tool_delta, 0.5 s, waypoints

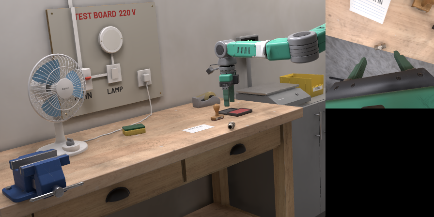R 251 374 1811, 0 100 0, 38 0 92, 78. Base. Camera 498, -2 20 98, 100 9 0

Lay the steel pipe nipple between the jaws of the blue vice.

R499501572500500500500
